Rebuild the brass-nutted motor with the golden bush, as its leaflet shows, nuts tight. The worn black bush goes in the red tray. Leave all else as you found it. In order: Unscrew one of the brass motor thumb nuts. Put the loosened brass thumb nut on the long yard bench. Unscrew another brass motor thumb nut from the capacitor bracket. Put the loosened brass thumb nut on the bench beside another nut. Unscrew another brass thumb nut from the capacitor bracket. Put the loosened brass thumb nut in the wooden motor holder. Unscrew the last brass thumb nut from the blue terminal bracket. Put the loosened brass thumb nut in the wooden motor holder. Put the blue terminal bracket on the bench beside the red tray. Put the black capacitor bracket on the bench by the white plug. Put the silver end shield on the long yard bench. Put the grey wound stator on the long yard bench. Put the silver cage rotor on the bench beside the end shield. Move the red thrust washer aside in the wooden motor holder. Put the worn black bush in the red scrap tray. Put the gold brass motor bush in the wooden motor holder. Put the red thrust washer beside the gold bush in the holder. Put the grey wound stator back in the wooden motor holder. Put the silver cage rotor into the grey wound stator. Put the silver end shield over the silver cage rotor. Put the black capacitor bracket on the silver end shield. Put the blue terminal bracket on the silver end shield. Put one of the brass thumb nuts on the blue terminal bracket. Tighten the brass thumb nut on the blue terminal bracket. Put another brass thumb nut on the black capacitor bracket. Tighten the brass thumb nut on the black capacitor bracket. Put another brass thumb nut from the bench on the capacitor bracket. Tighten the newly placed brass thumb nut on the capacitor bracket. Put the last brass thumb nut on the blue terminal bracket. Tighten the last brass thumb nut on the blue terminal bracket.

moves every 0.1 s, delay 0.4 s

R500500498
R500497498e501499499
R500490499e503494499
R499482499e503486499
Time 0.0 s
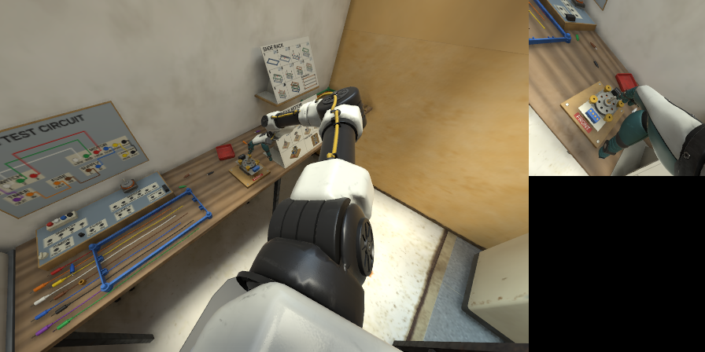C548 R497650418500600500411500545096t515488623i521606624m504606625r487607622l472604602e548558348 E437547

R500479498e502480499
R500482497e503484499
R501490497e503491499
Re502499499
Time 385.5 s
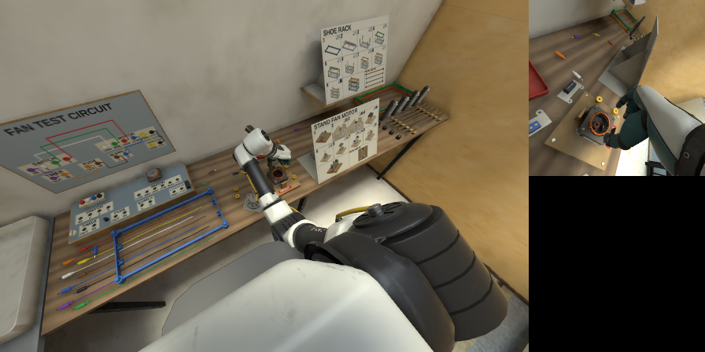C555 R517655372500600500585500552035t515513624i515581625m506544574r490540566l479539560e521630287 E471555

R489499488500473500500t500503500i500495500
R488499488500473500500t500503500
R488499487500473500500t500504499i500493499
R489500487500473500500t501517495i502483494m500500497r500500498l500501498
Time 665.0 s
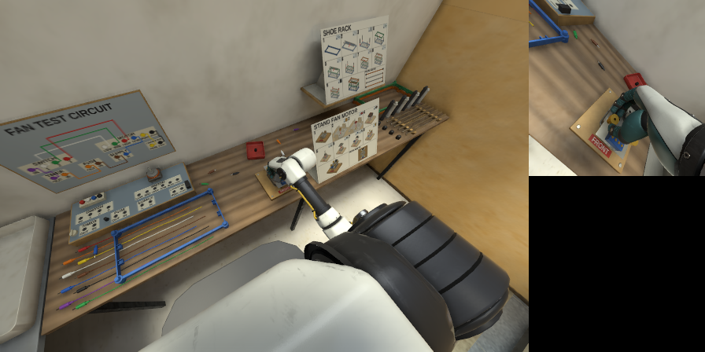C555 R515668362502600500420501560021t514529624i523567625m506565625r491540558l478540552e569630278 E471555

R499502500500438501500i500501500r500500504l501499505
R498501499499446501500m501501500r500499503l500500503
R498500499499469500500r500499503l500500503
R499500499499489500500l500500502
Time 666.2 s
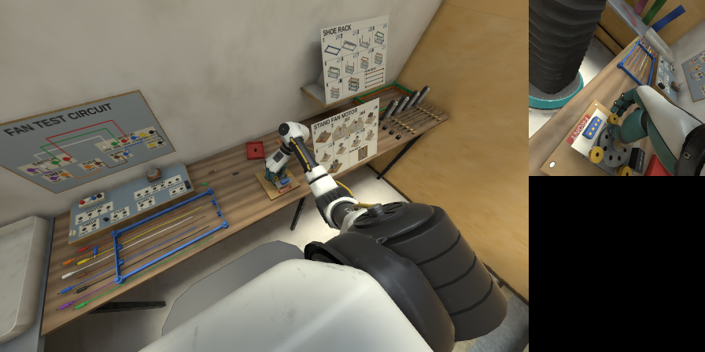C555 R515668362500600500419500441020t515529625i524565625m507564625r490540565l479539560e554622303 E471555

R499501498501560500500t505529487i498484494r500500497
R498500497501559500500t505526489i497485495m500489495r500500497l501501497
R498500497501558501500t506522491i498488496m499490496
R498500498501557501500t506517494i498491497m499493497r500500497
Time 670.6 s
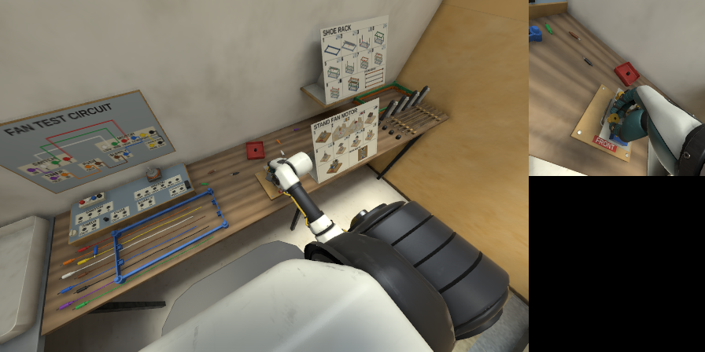C555 R515669361500600499457501590013t513533624i524562625m506561625r491540559l479540553e560635270 E471555

R498499500500499499500t501503499i500498499m500499499r501500500
R498499500500496499500t500499500i500501500m500501500r500499501
R498499500500480500500t500497500i500503500m500503500
R499499500500462500500i500503500m500503500
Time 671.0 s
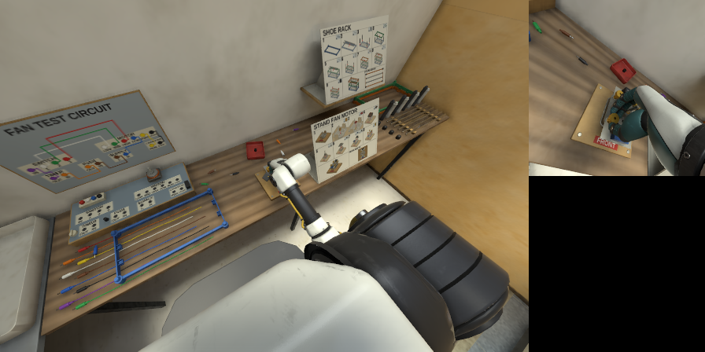C555 R515669361500600499460500592015t514533624i523563625m506562625r490541557l478541552e557635268 E471555

R501499500500449500500i500501500
R501500500500445501500
R500500500500444501500
R499500500500443501500t500499500l500500501
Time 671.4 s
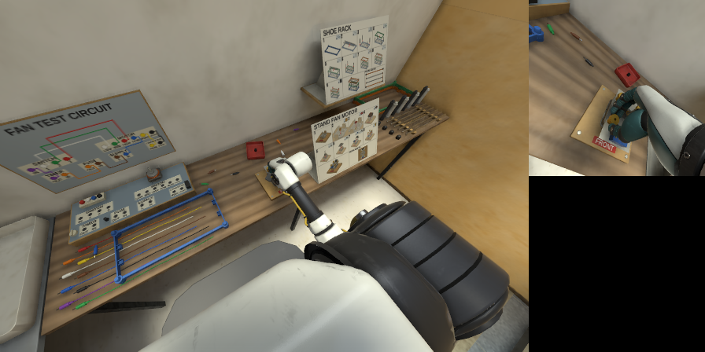C555 R515668362501600499445501583019t514530624i524565625m506564625r490540558l478541552e559635270 E471555

R499501501499441501500t500498500i500501500r500500503
R500502501499438500500t501498500m500501500r500500504l500498505
R499502500499440501500m500501501
R498500499499459501500r500500502l500500503
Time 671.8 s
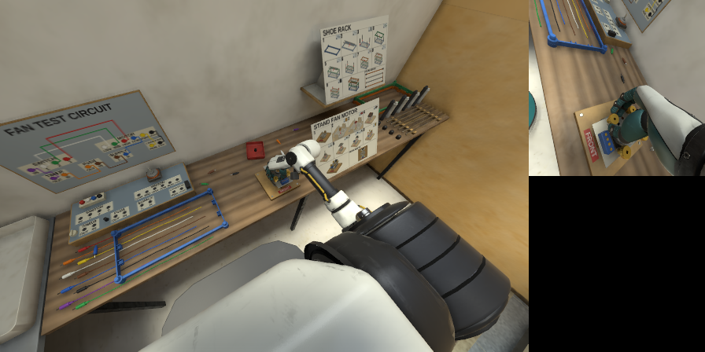C555 R515668362501600501403501524020t514530624i524565625m506565625r490540558l478541552e571626284 E471555

Rr500500502l500500503
Rr500500502l501499502
Rr500500502l501499502
Rr500500502l501500501
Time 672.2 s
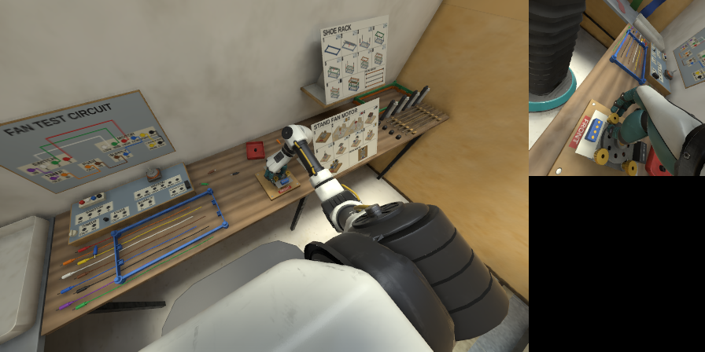C555 R515669362500600501415500448023t515528624i524566625m506566625r490540562l478539556e558623300 E471555

Rt500504500i500496500m500495500r500500502
hold
R500501499500514499500t500501500i500498500m500499500
R500502499500538499500t501511497i499496499m500495498r500500499l500500499
R501502498501555500500t502521493i499491497m500491496r500500497l500500497
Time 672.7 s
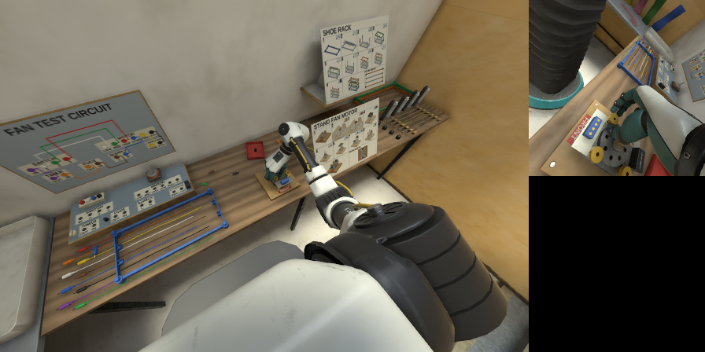C555 R515668362500600500419500441023t515528624i524566625m506566625r490540565l479539559e554622303 E471555

R500501498501560500500t503527489i498487495m499487494
R499500498501560500500i498487495r500500497
R498500498500558501500t505523491i498487496r500500497l501501498
R498500498501557501500t505521492i498488496m500489495l501501498
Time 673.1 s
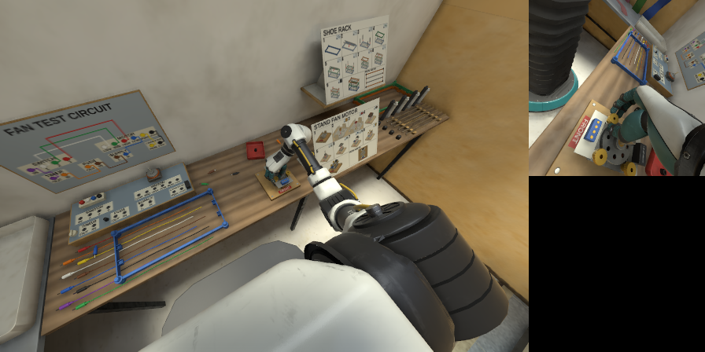C555 R515669362501600500408501460016t515531624i524563625m506562625r490540566l479539559e559623299 E471555

R498500498501557500500t505520493i498489497m500491496r500500497l501501498
R497500499501556499500t505515495i499492498m501493497l500500498
R497500499501541500500t505512496i499494498m500495498r500501497l500500498
R498500499501521500500t504509498i499495499m500496499l500500498
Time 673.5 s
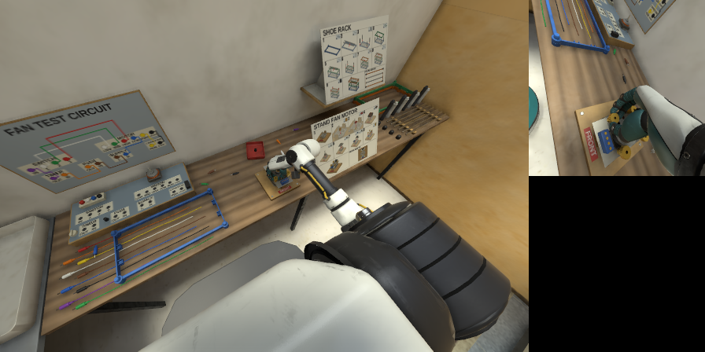C555 R515669362501600499408502539012t513534623i524562625m505560624r490540562l479539556e571627283 E471555

R498500499t504507499i499497499m500497499r500501498l500501498
Rt504506499r500501499
Rt504505499i500497499m500498499r500501499l500501499
R498500499t502503499i500498499m500499499
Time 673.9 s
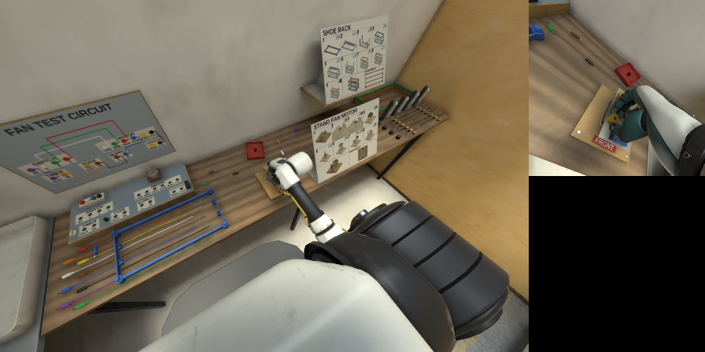C555 R515669362500600499455501589013t513533624i524562625m506561625r490540559l479540553e558635269 E471555

R498499499500499500500t500501500i500499500m500499500
R498499499500492500500t500499500i500501500m500501500r500499501l500499501
R498499500500474499500t500497500i500504500m500503500
R499499500500457500500t500497500m500504500
R500499500500447500500i500502500
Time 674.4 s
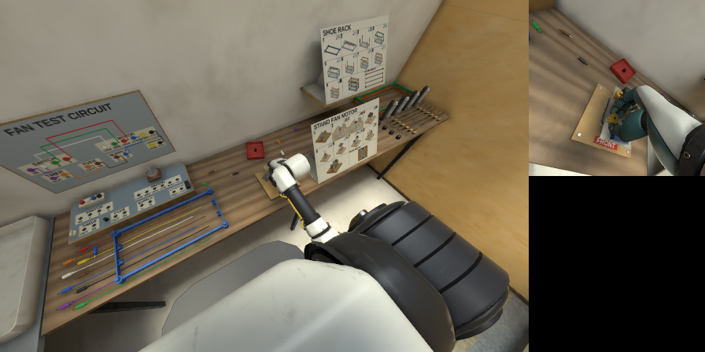C555 R515669361500600500460500592015t514532624i524563625m506561625r490542556l478541551e556635268 E471555

R501500500499445500500t500498500r500500501l501500501
R500500500499444501500t501498500r500500504l501499504
R499500501499442501500r500499504
R500501501500440501500t501499500l500500503
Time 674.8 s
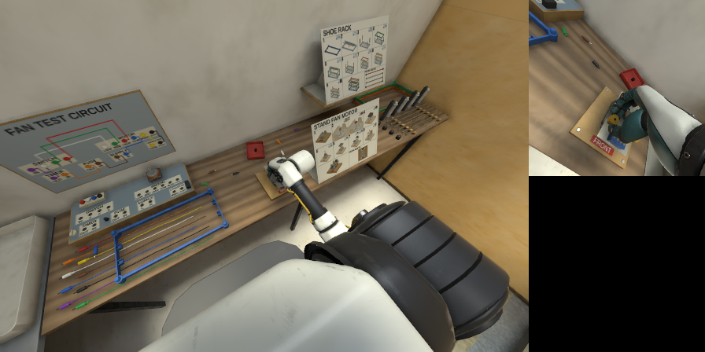C555 R515668362501600500434501575021t513529624i524566625m506564625r490541557l478540552e565632273 E471555

R499502501500438501500r500500502l500500502
R498502500499445501500r500500502
R498500499499467501500l500499502
R499500499499487500500r500500502l500500502
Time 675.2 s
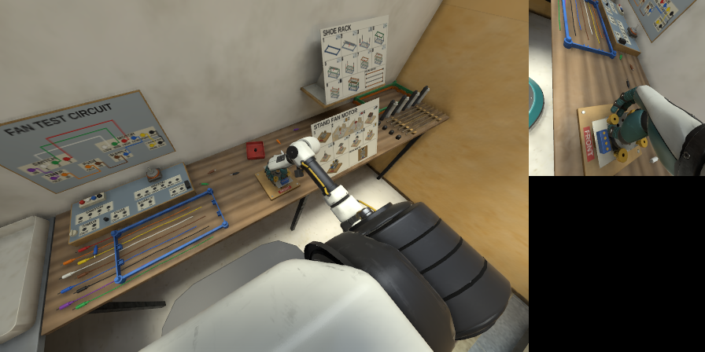C555 R515668362502600500400502508024t514528624i524566625m506566626r491540561l479540555e570625290 E471555

Rr500500502
hold
R499501499t500504500i500497500m500496500r499500502l500500501
Rt501509498i499496499m500495498r499500501
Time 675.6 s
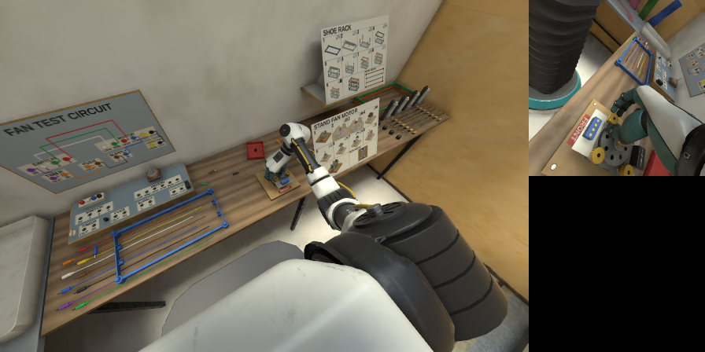C555 R515669362500600501418500443024t515527624i524566625m506566626r491540563l479539557e555622303 E471555

R499501499500503500500t500502500i500498500m500497500
R500501499500521499500t501511497i499495499m500494498r500501499l501500499
R500501499500544499500t503526490i499487496m500488495r500500497l501500497
R500501498500558500500t505539480i497480492m499482490
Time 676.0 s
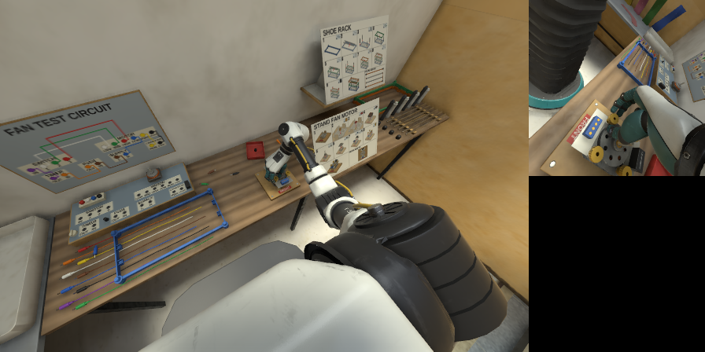C555 R515669362500600500419500441023t515528624i524566625m506565626r490540565l478539559e554622303 E471555

R500500497501560500500t505534483i497482493m499485492r500500497
R499500497501559500500t506530486i497484494m499486493r500500497l501500498
R498500498501558500500t506525489i498486495m500487494l501501498
R498500498501556501500t506520493i499489497m500491497r500500497l500500498
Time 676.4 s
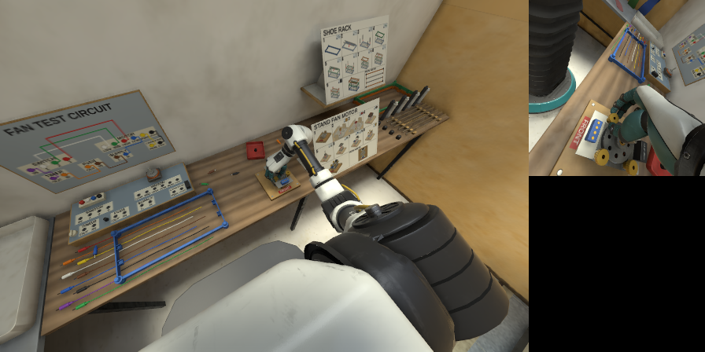C555 R515669362502600500403501476012t514534623i524562625m506560624r490540564l479540558e566624294 E471555

R497500498501556500500t505515495i499492498m500494498r500501497l500500498
R497500498501553500500t504510497i499494498m500496498l500500498
R497500499501536500500t504507499i499495499m500497499r500501497l500501498
R498500499501516499500t504505499i500497499m500498499r500501498l500501498
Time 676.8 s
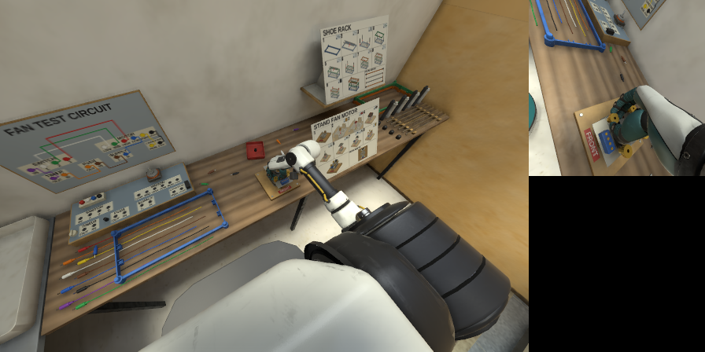C555 R515669362501600499410502544012t513534623i523562625m506560624r490540561l479540555e571628282 E471555

R498500499500504499500m500497499
Rt504505499m500498499r500502500l500501499
Rt504504499
Rt502502500i500498500m500499500r500501500
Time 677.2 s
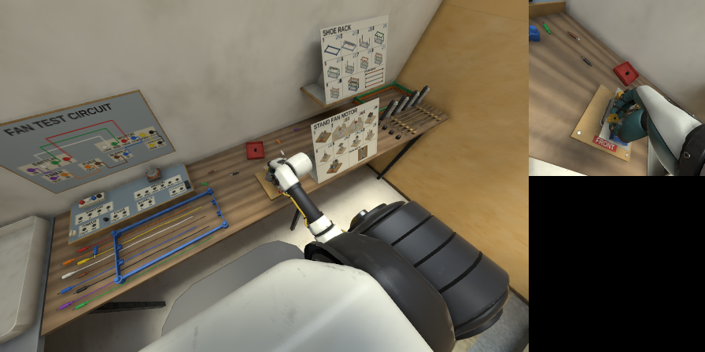C555 R515669362500600500459500591014t513533624i523562625m506561625r490541558l478540553e557635268 E471555

R498499499500499500500t500501500i499500500m500499500r500499500l500499500
R498499499500487500500t500498500i500502500m500502500
R499499500500468500500t500497500i500504500m500504500
R500499500500453500500
R500499500500446500500i500501500
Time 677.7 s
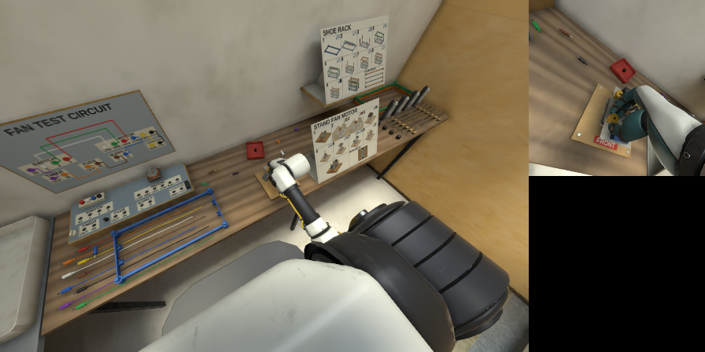C555 R515669361500600500460501592015t514532624i524563625m506561625r490543557l478542551e556635268 E471555

R500500500500444501500t500498500r500499502l500500502
R500501500499443501500t501499500r500497503l501499503
R500501501499442501500t501499500m500501500r500499506l501498504
R499502501499440500500
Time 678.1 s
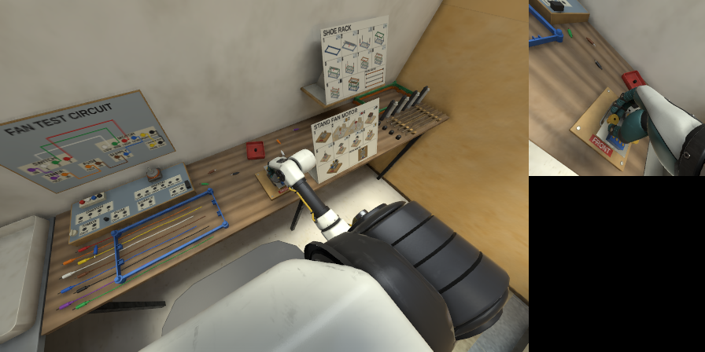C555 R515668362501600500430501571021t514529624i524566626m506565625r490541557l478541552e566632275 E471555

R499502501500437501500t500499500l501499503
R498501500499450501500r500501503
R498500499499474501500r500500502
Rr500500502l500500502
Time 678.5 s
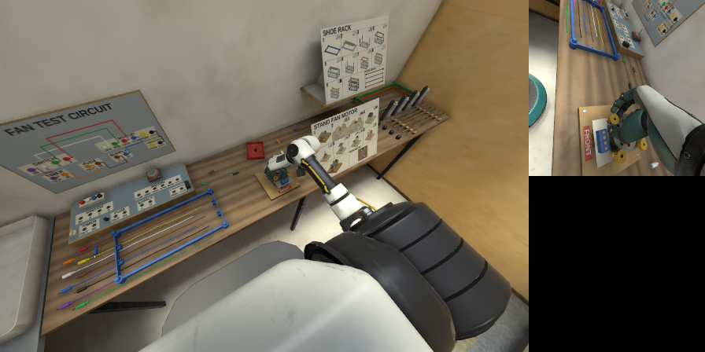C555 R515668362501600501400501492023t515528624i524566625m506566625r490539562l478539555e565624295 E471555

hold
hold
Rt500502500i500498500m500498500l500501501
R499500500500505499500t501513497i499494499m500494498r500500499l500501500
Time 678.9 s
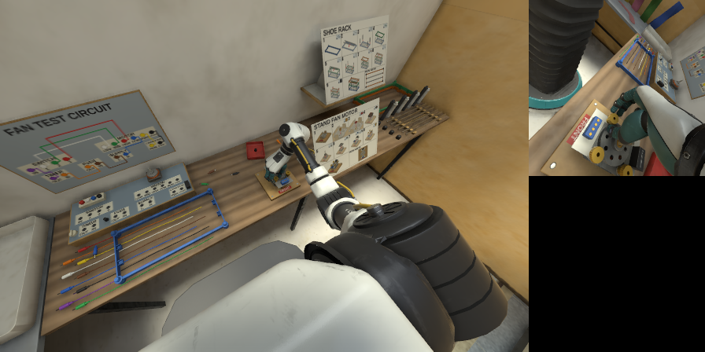C555 R515669362500600501419500442024t515527624i524566625m506566625r490540565l479538557e554622303 E471555

R500501500500526499500t500504500i500496500m500495500r500500501l500501501
R500501499500548499500t502516495i499492498m500492497r500500499l500500499
R500501497500558500500t504530487i498484494m499487494r500500497l500500497
R499501497501560500500t506535483i497481492m499485492l501500497
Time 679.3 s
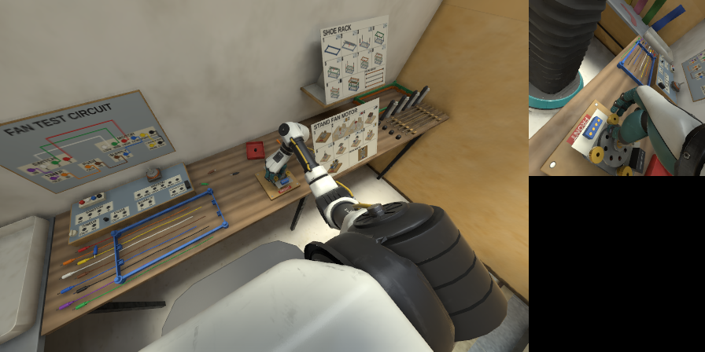C555 R515669362500600500419500441023t515528624i524565625m506566625r490540566l479538559e554622303 E471555

R498500497501558501500t506528487i497484494m500488494r500500497l501501497
R498500498501558501500t507526489r500500497l501501498
R498500498501557500500t507522491i498487496m500490496l500500498
R497500498501557500500t506518494i499490497m500493498r500500497l500500498
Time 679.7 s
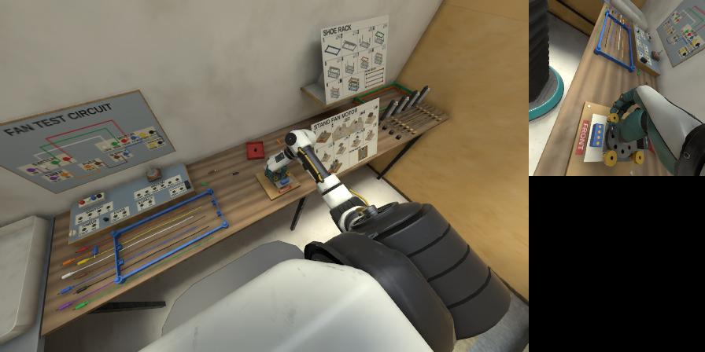C555 R515669362502600500400502490012t513534623i524562625m506561624r490540565l479539558e566624294 E471555

R497500498501550500500t505513496i499492498m500496499l500500498
R497500499501531500500t505508498i499494498m500497499r500501497l500501498
R497500499500513499500t505506499i499496499m500498499l500501498
Rt505504499i499497499m500499499
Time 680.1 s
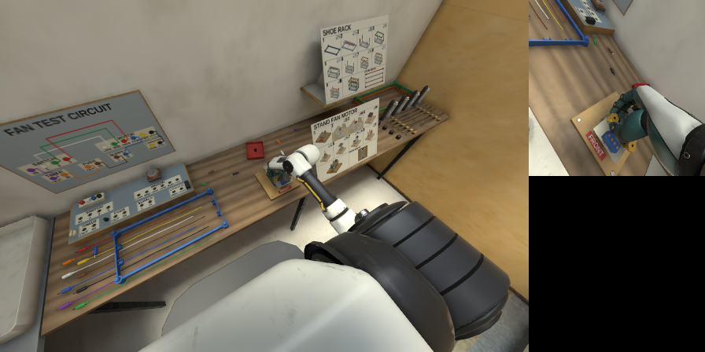C555 R515669362501600499423501564012t513534623i523562625m506560624r491540561l479540555e568630277 E471555

Rt505504499r499502500
Rt504503499i499497499m500499500l500500501
R498500499500499500500t501502500i500498500m500499500r500500501
R498499499500498500500t499500500i501500500m500500501r501499500l501500500
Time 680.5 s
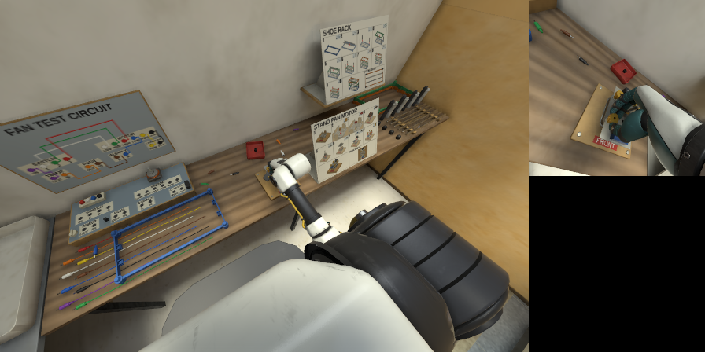C555 R515669362500600500460500592014t513533624i524562625m506561625r491541558l479541552e557635268 E471555

R498499499500484500500t499498500i500502500m500502500l500500499
R499499500500464500500t500497500i500504500m500504500
R500499500500450500500m500503499
R501499500500446501500i500502500
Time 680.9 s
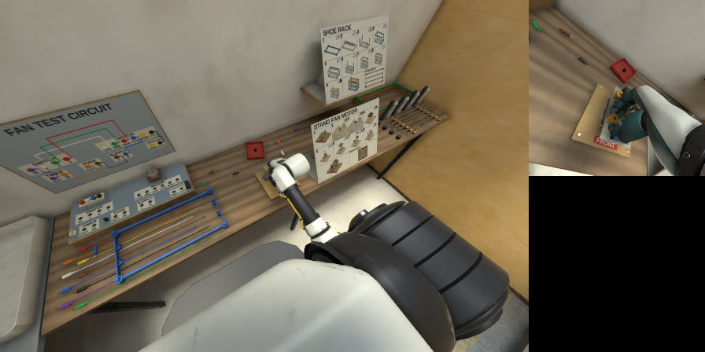C555 R515669361501600499460501592015t514532624i524563626m506562625r490542558l478541552e556635268 E471555

R500500500500444501500t501499500r499499502l501498502
R500501501499443501500t501499500l501499505
R499501501499441501500m500501501r499499506l500500504
R499502501499439501500l500500503
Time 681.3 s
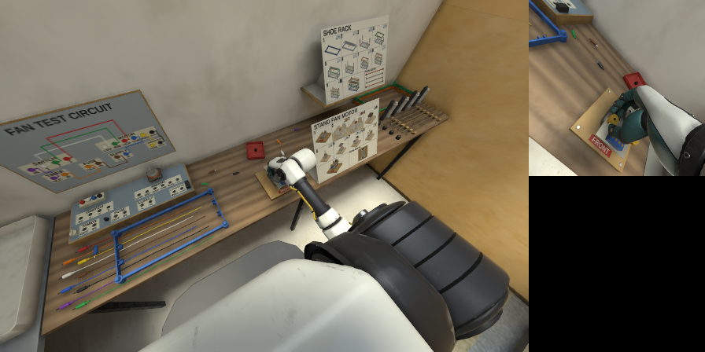C555 R515668362501600500427501569022t514529624i524566626m506565625r491541557l478541552e567631275 E471555

R499501500500438501500t500499500r500500504l500499503
R498500499500454501500r500500502
R498500499499478500500r500500502l500500502
Rl500500502
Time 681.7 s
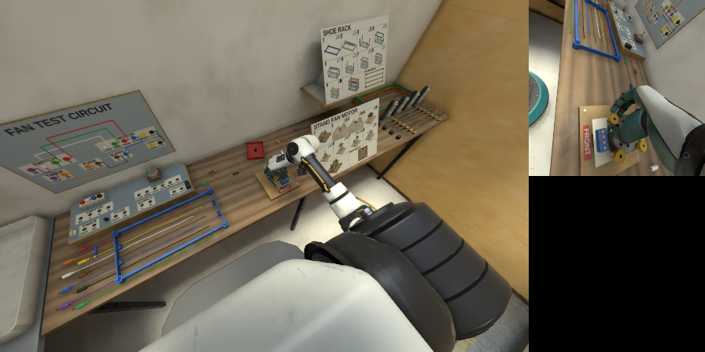C555 R515668362501600500400501498023t515528624i524566626m506566625r490540560l479540555e568624292 E471555

hold
hold
Rt500504500i500495500m500495500
R499501499500505500500
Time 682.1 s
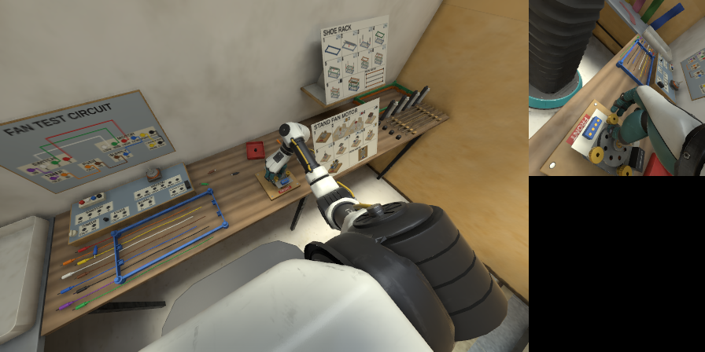C555 R515669362500600501419500442024t515527624i524566626m506567626r490540565l478539558e554622303 E471555

R500501499500526500500t500502500i500498499m500498499
R500501499501548499500t501511497i499494498m500495498r500501499l501500499
R500500498501558500500t502521493i498489496m500491496r500500497l501500497
R499500498501560500500t504529488i497484495m499486494
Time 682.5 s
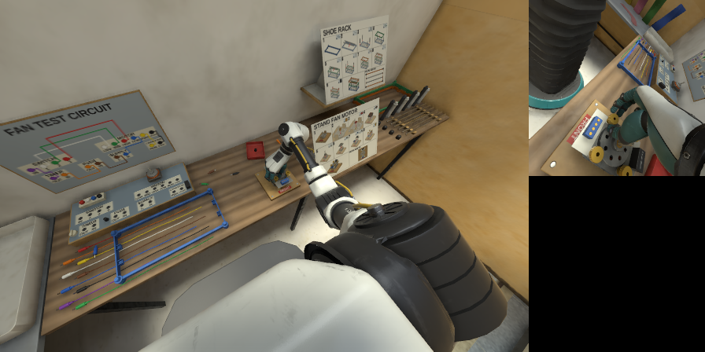C555 R515669362500600500419500442020t515529624i524564626m506564626r490540566l478539560e554622303 E471555

R499500498500559501500t505531486i497484494m499485493r500500497l501500497
R498500498500558501500t506527488r500500497l501501497
R498500498501557500500t505524490i498486495m501489495
R497500498501557500500t505520493i499489496m501491496r500500497l500500498
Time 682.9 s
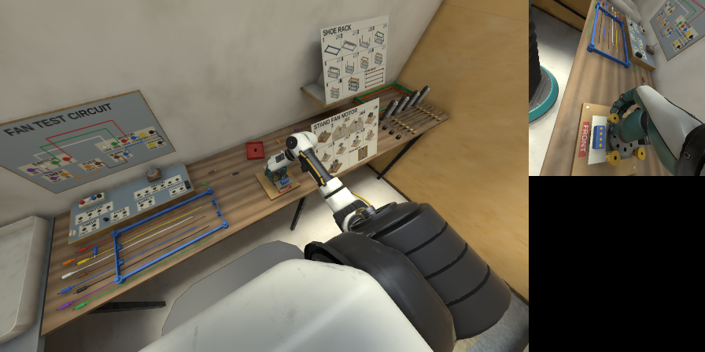C555 R515669362502600500401502510013t513534623i524562625m506561625r490540563l479539557e569625289 E471555

R497499498501551500500t504514495i499491497m501494497r500501497l500500498
R498499499501531500500t504510497i499494498m500496498l500500498
R498500499501512499500t504507498i499495499m500497499r500501498l500501498
Rt504506499i499496499r500501498
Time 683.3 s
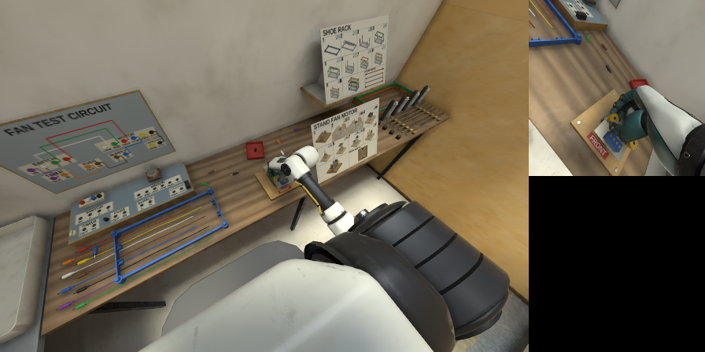C555 R515669362501600499429501571012t513534623i523561625m506560624r490540560l479540555e568630277 E471555

Ri499495499l500501499
Rt503508498
R498499499t501504499i500498499m500498499
R498499499500499500500t500500499i500501500m500501500r500500501
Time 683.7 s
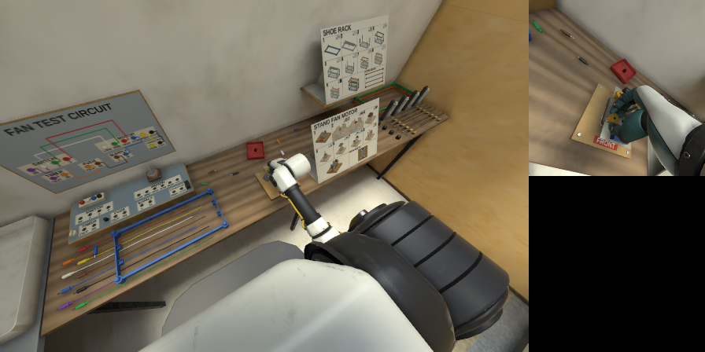C555 R515669361500600500460500591014t514532624i524562625m507562625r490541557l479540552e557635268 E471555

R498498499500484500500t500497500i500503500m500503500
R498498500500464500500t500497500i500503500m500503500
R500499500499451500500i500503500
R501500501499446500500r500499501l500499501
R500500500500444501500t501499500m500501500r500500503l500500503
R499500500500443501500r500499504l500499503
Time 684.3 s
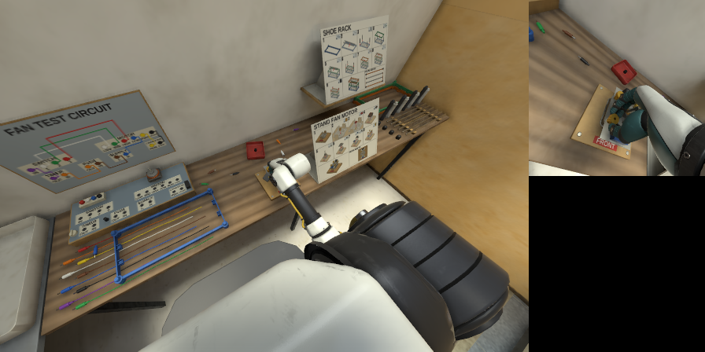C555 R515668361501600500447500585019t514530624i524564625m507564625r490541557l478541552e563633272 E471555

R499501500499441501500
R499502501499438501500l501499505
R499502501499438501500r500500502
R498500500499455501500
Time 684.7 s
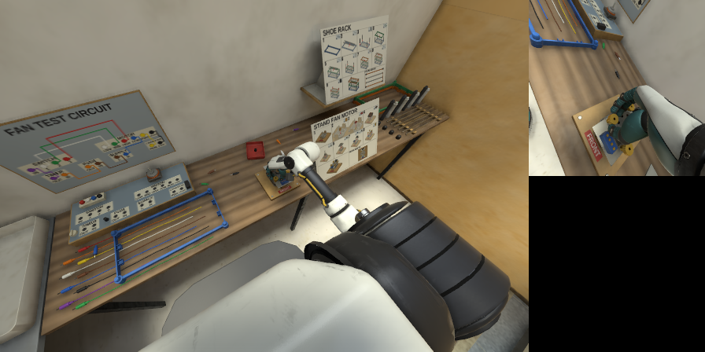C555 R515668361502600500407502537022t514529624i524566625m507565625r491541558l478540553e571627283 E471555

R498499499499478501500r500500502
Rt500499501r500500502l500500501
hold
Rr499500502
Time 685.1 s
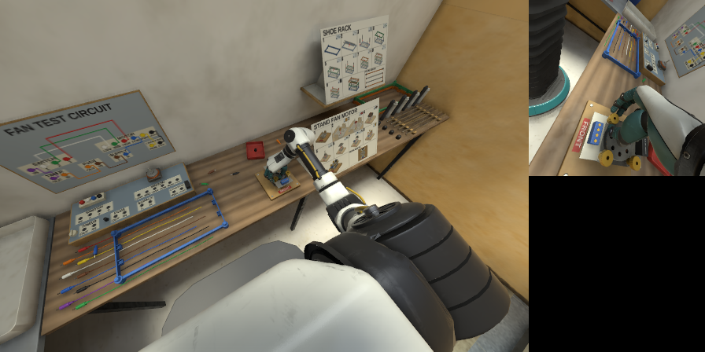C555 R515669362500600501413501450023t515528624i524566625m507566625r491540562l479539558e555622302 E471555

R499501499t501504500i500498500m500499500
R499501499500501499500t502519494i499491497m499492497r500500499l500500499
R500501499500511499500t501505499i499498500m500498500r500500501l500499500
R500501499500533499500t502521492i498491497m499491496r500501499l500500498
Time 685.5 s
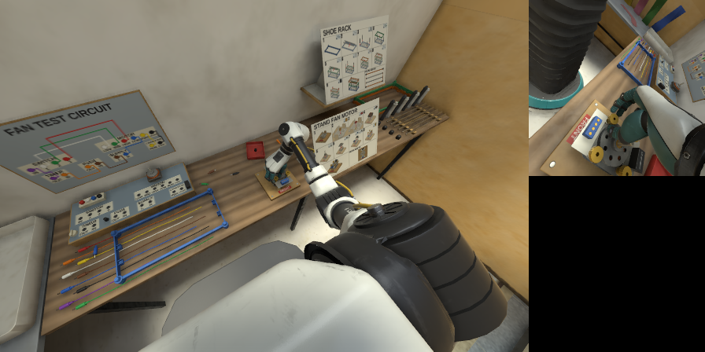C555 R515668362500600500419500441024t514527625i524566625m507566625r491540564l479539559e554622303 E471555

R500501498501552500500t505534484i497484494m499486494r500500497l501500497
R499501497501560500500t506537481i497480492m499484492r500500497
R498500497501560501500t506535482r500500497l501501497
R498500498500558501500t506533484r500500497
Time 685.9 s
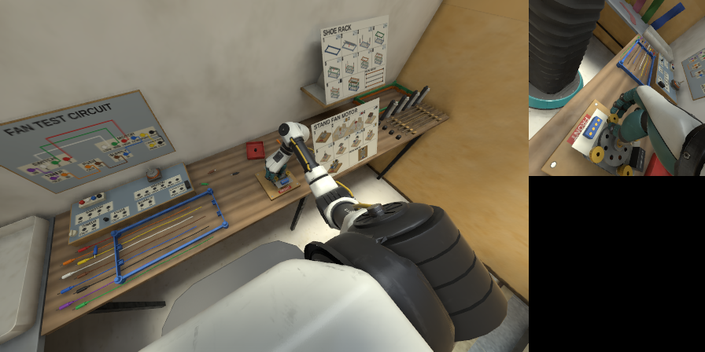C555 R515669362501600500414501450016t515532624i524563625m506562624r490540565l479539559e558623300 E471555

R497500498500557501500t506529487i499484494m500488495l500500498
R497500499501556500500t505524490i499487496m501490496r500500497l500500498
R497500499501557499500t505521492i499489497m501493497l500500498
R497500499501545499500t505516495i499492498m501495498r500501497l500501498
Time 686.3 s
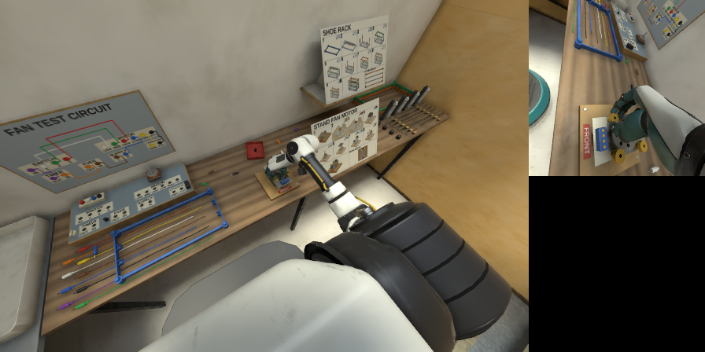C555 R515669362501600500404501526012t513535623i522562625m505561624r490540562l479540556e571627284 E471555

R497500499501525500500t504513496i499493498m500496498l500501498
Rt505510497i499495498m500497499
Rt505508498i499496499m500498499r500501499l500501499
hold
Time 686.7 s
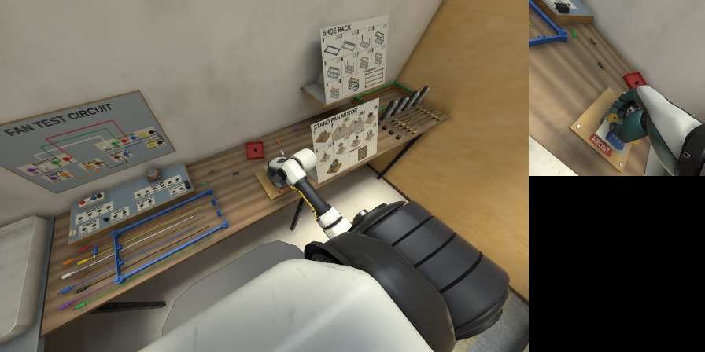C555 R515669362500600499441501581012t513534623i523562625m506561624r490540559l479540553e563633272 E471555

Rt503508498
R498500499500499500500t501503499i500498499m500499499
R498499500500495500500t500499500i500501500m500501500r500499500l500499500
R498498500500478500500t500497500i500503500m500503500
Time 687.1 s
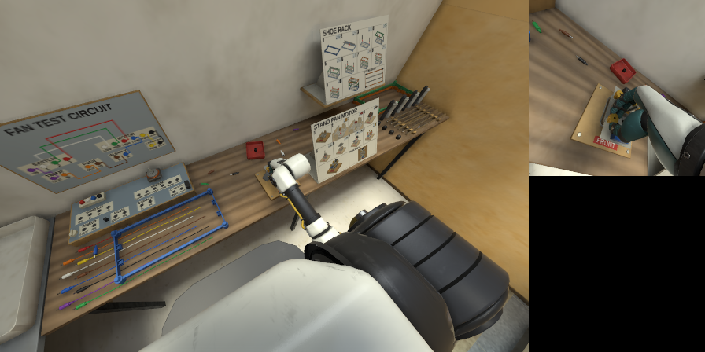C555 R515669361500600500460500592014t514533624i523562625m506562624r490541557l478541551e557635268 E471555

R498498500500460500500
R500499500500449500500i500501500
R501500500500445500500
R500500500500444500500t501498500r500500503l501500501
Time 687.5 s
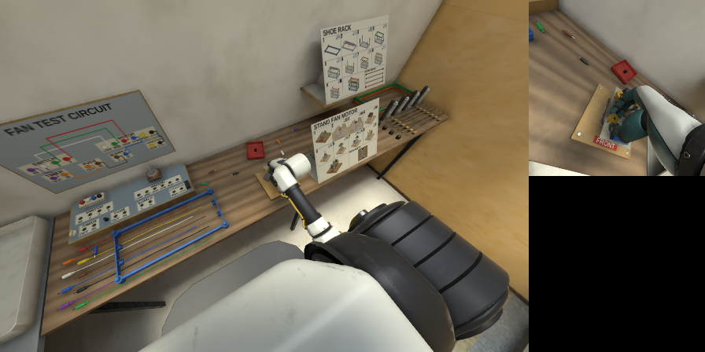C555 R515668361500600500455500589017t513531624i524563625m506563624r490541557l478541551e557635268 E471555

R499501501499442501500i500501500
R499501501499441501500m500501501r500499504l501499505
R500502501499438501500r500500506l500499504
R499502500499441501500
